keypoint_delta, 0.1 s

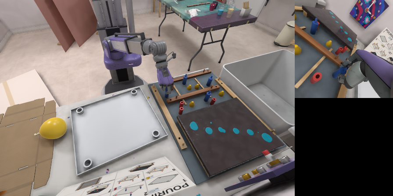R 94 574 538, 0 100 0, 32 0 -95, 16, tips 15 32 121, 25 63 123, 7 63 122, -8 29 66, -16 31 57. Base. Camera 639, -2 76 64, 100 3 0

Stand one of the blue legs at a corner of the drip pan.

R501481499505500487495500515t502516494i498491498m500492497r500500497l500500499
